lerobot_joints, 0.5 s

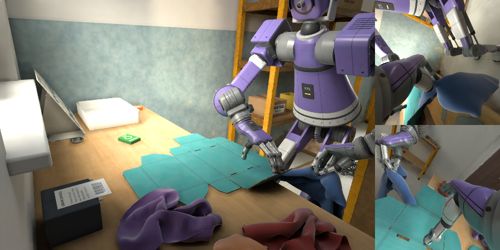R joints 72 7 -51 82 66 -67 -39, 481 142 805, 0 18 -98, 4 98 18, 96, tips 15 -25 115, 21 119 116, 4 120 118, -13 120 113. L joints -4 49 14 122 93 -76 -124, 283 241 754, 42 -27 -87, 53 85 0, 0, tips -2 -46 120, 20 -41 122, 10 -53 128, -13 -48 122. Torso joints 384. Base. Camera 1036 560 1155, -53 -78 -33, -83 55 2
{"right_j1.pos": 72.4, "right_j2.pos": 6.7, "right_j3.pos": -51.3, "right_j4.pos": 82.2, "right_j5.pos": 65.9, "right_j6.pos": -66.7, "right_j7.pos": -38.7, "right_grip.pos": 100, "right_thumb_x.pos": 15.1, "right_thumb_y.pos": -25.0, "right_thumb_z.pos": 115.5, "right_index_x.pos": 21.3, "right_index_y.pos": 118.6, "right_index_z.pos": 116.4, "right_middle_x.pos": 3.5, "right_middle_y.pos": 119.7, "right_middle_z.pos": 117.6, "right_ring_x.pos": -12.6, "right_ring_y.pos": 120.0, "right_ring_z.pos": 113.2, "left_j1.pos": -4.2, "left_j2.pos": 48.6, "left_j3.pos": 13.6, "left_j4.pos": 122.1, "left_j5.pos": 92.9, "left_j6.pos": -76.1, "left_j7.pos": -123.8, "left_grip.pos": 0, "left_thumb_x.pos": -1.6, "left_thumb_y.pos": -45.9, "left_thumb_z.pos": 120.0, "left_index_x.pos": 19.9, "left_index_y.pos": -40.7, "left_index_z.pos": 121.9, "left_middle_x.pos": 9.6, "left_middle_y.pos": -53.2, "left_middle_z.pos": 128.4, "left_ring_x.pos": -13.2, "left_ring_y.pos": -47.8, "left_ring_z.pos": 122.3, "t1.pos": 383.6, "forward.pos": 0.0, "left.pos": 0.0, "turn_left.pos": 0.0}

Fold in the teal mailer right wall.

{"right_j1.pos": 69.8, "right_j2.pos": 5.0, "right_j3.pos": -51.5, "right_j4.pos": 76.8, "right_j5.pos": 67.0, "right_j6.pos": -61.9, "right_j7.pos": -45.8, "right_grip.pos": 100, "right_thumb_x.pos": 15.2, "right_thumb_y.pos": -23.6, "right_thumb_z.pos": 117.1, "right_index_x.pos": 21.3, "right_index_y.pos": 116.9, "right_index_z.pos": 117.8, "right_middle_x.pos": 3.5, "right_middle_y.pos": 117.5, "right_middle_z.pos": 119.0, "right_ring_x.pos": -12.6, "right_ring_y.pos": 118.0, "right_ring_z.pos": 115.2, "left_j1.pos": -4.2, "left_j2.pos": 48.6, "left_j3.pos": 13.6, "left_j4.pos": 122.2, "left_j5.pos": 92.8, "left_j6.pos": -76.1, "left_j7.pos": -123.8, "left_grip.pos": 0, "left_thumb_x.pos": 17.4, "left_thumb_y.pos": -70.8, "left_thumb_z.pos": 109.1, "left_index_x.pos": 18.4, "left_index_y.pos": -30.1, "left_index_z.pos": 115.6, "left_middle_x.pos": 4.8, "left_middle_y.pos": -37.3, "left_middle_z.pos": 119.8, "left_ring_x.pos": -12.8, "left_ring_y.pos": -46.7, "left_ring_z.pos": 121.9, "t1.pos": 383.6, "forward.pos": -0.1, "left.pos": 0.0, "turn_left.pos": 0.0}
